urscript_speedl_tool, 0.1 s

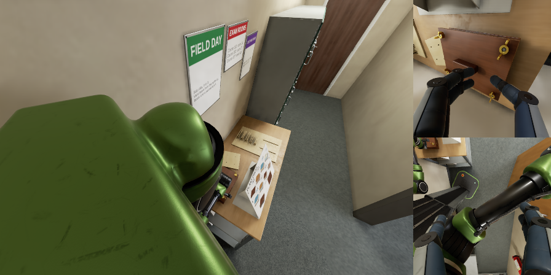R 285 201 -222, 1 100 0, 87 -1 -49, 126, tips 0 -75 146, 12 74 147, -12 74 147. L 80 899 395, 13 86 49, -48 49 -73, 27, tips 0 23 145, 12 -22 147, -12 -21 146. Base. Head 66 46. Camera 1827, 0 72 70, 100 0 0

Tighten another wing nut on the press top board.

speedl(in_tool([0.000, 0.000, 0.000, 0.00, 0.00, 0.00]), a=5) # right
rq_move(0) # right
set_thumb([0.000, 0.000, 0.000]) # right
set_index([0.000, 0.000, 0.000]) # right
set_middle([0.000, 0.000, 0.000]) # right
speedl(in_tool([-0.038, -0.013, 0.014, -0.09, -0.44, -1.01]), a=5) # left
rq_move(200) # left
set_thumb([0.000, 0.000, 0.000]) # left
set_index([0.000, 0.000, 0.000]) # left
set_middle([0.000, 0.000, 0.000]) # left
set_base([0.000, 0.000, 0.00])
set_head([0.00, 0.00])
